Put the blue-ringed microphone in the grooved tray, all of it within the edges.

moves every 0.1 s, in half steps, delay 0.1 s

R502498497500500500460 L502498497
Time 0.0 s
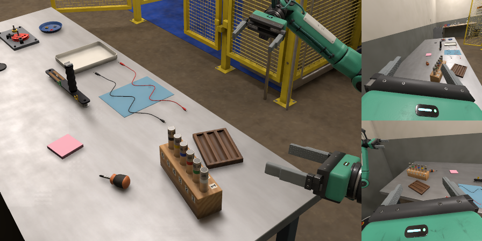C536 R550656563444514418417487555110e654697576 L541636409416507553553532579110e626715399

R500498493501500498460
R496498484501502498460
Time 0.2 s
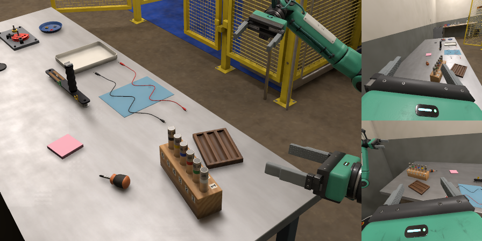C536 R550656562444515418417488555078e654697576 L541636409416507553553532579110e626715399

R489500468503506495460 L501500498
R483502452505508491460
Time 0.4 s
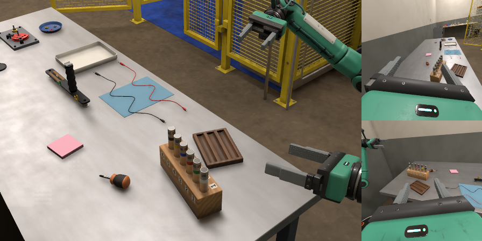C536 R549657559443516420418488556045e654697575 L541636409416507553553532579110e626715399

R475504433507512488500
R468506417508516486500e482506484
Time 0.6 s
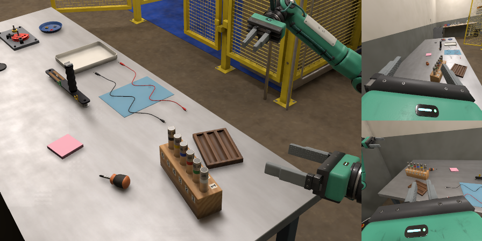C536 R546657553440521422420490559026e653698575 L541636409416507553553532579110e626715399

R465506408509518485500e475506480
R462506404510518483500e465500481
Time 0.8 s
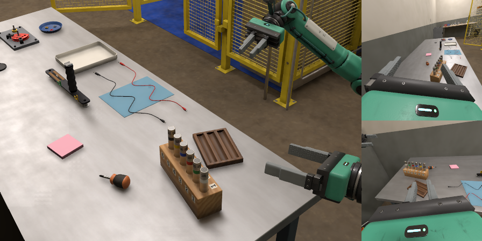C536 R542658543437527427423493564026e651699572 L541636409416507553553532579110e626715399

R462506404510518483500e456498480
R462506404510518483500e449496476
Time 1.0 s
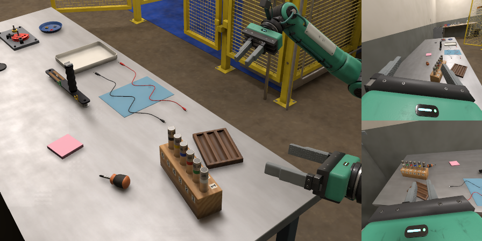C536 R538659533434534433427495568026e647698570 L541636409416507553553532579110e626715399

R465506404510516483500e442494469
R465504404510516483500e435492460
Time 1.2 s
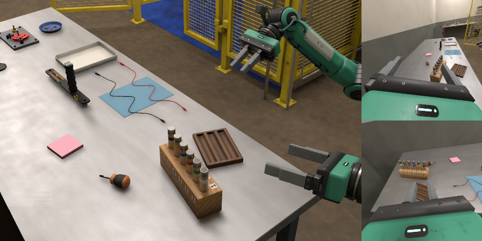C536 R534660523433541438431497573026e641698567 L541636409416507553553532579110e626715399

R464506405510518483500e430492453
R464506405510518483500e427490446
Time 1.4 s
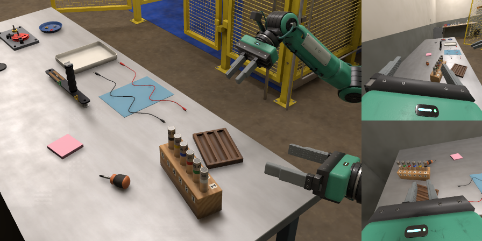C536 R530661513432547444436499577026e634697562 L541636409416507553553532579110e626715399

R466508406510518483500e427488439
R466508406510518483500e428484435
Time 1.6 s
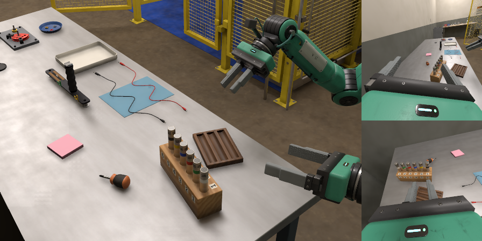C536 R526662503432554450441500581026e626696556 L541636409416507553553532579110e626715399

R464514410510518483500e432482430
R462522413510516483500e440480430
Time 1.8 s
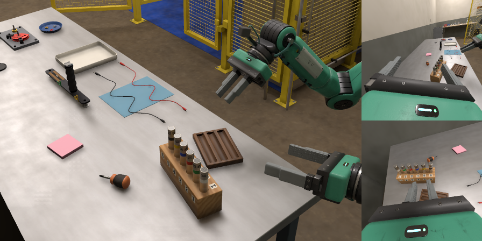C536 R521664493432560457447501585026e619694549 L541636409416507553553532579110e626715399

R465532427509514485500e453484439
R471536447507512488500e469490451
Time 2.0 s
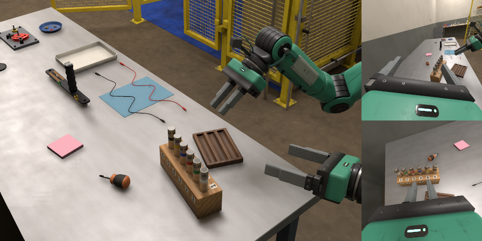C536 R517667485434565463451501587026e614692542 L541636409416507553553532579110e626715399

R479534469505510491500
R488524485503506495500
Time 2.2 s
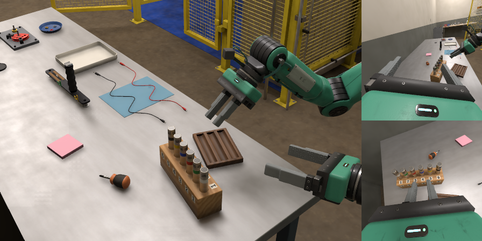C536 R514671481435568467455500589026e612692538 L541637409416507553553532579110e626715399

R496514495502504497500
R500506500
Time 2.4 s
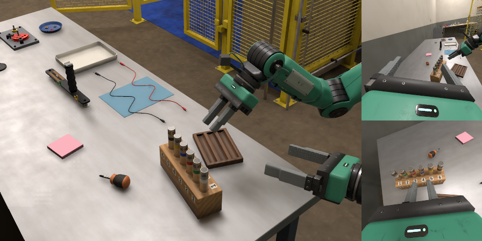C536 R514673481436570468456500590026e611692537 L541636409416507553553532579110e626715399

hold
hold
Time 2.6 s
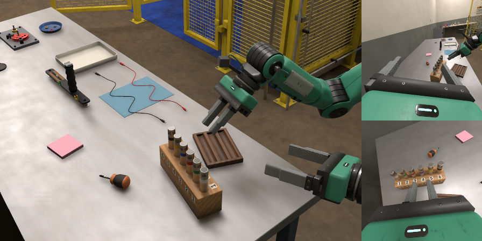C536 R514673481436570469456500590026e611692537 L541636409416507553553532579110e626715399

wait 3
R504496500
hold
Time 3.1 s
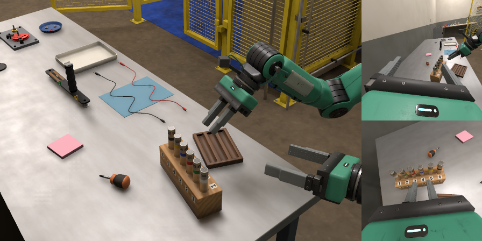C536 R514673481436570469456500590026e611692537 L541636409416507553553532579110e626715399

R503496502
hold
hold
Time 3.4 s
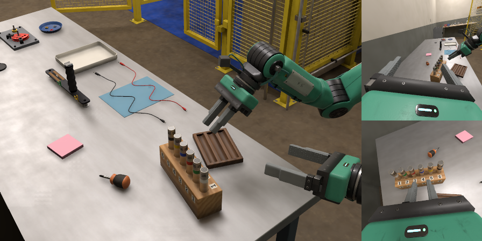C536 R514673481436570469456500590026e611692537 L541636409416507553553532579110e626715399

R497504498
R491510495
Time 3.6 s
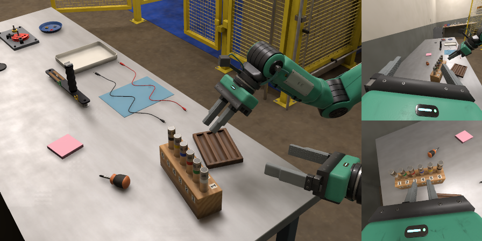C536 R513674481435570469456500590026e611692537 L541636409416507553553532579110e626715399

R481520489e494492506
R472530485e489486514
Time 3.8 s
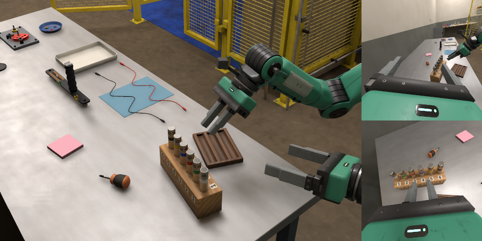C536 R511676479436570469456500590026e611691537 L541636409416507553553532579110e626715399

R464538483501500503500e489488503
R460540480
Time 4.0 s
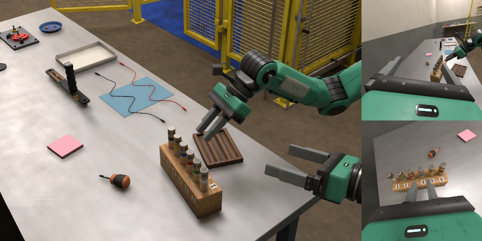C536 R507680478435569469456500590026e610690538 L541636409416507553553532579110e626715399

R465536481
R471532482
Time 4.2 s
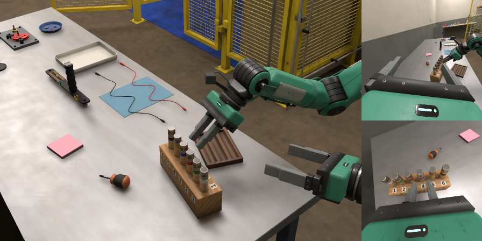C536 R503684475435569469456500590026e609690536 L541636409416507553553532579110e627715399

R478524489
R484518492
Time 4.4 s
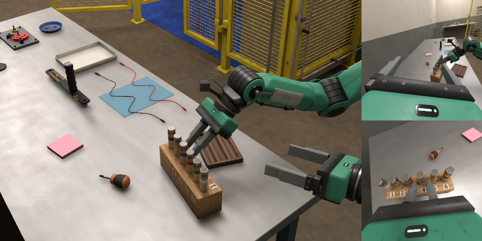C536 R500687474435569469456500590026e608689534 L541637409416507553553532579110e627715399

R490512494
R493508496
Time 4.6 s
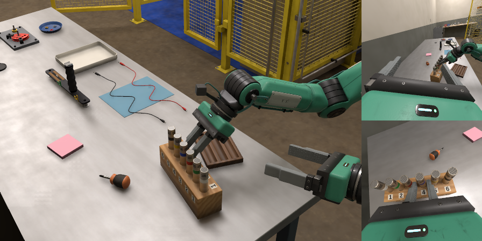C536 R499689473435569469456500590026e608689533 L541636409416507553553532579110e627715399

R497504498
hold
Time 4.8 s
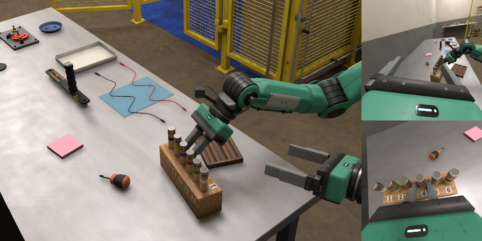C536 R498690473435569469456500590026e608689533 L541636409416507553553532579110e627715399

hold
R502498501500500500474
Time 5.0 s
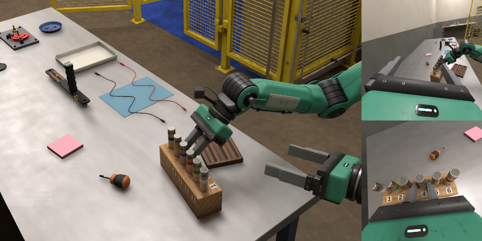C536 R498690473435569469456500590026e608689533 L541636409416507553553532579110e627715399

R502498501
hold
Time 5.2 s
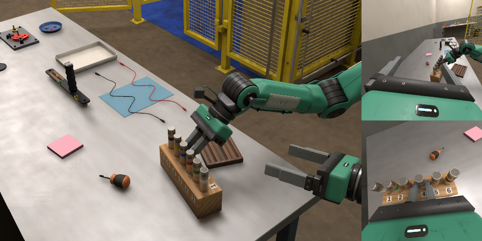C536 R498690473435569469456500590018e607689533 L541636409416507553553532579110e627715399

hold
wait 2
R502488501
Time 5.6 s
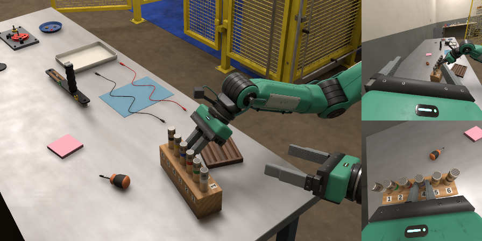C536 R498690473435569469456500590019e607689533 L541637409416507553553532579110e627715399

R502474501
R502454501
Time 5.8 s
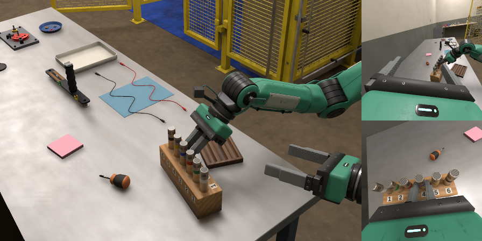C536 R498688473435569469456500590019e607688533 L541637409416507553553532579110e627715399

R503440499e472464523
R504426500e465456526
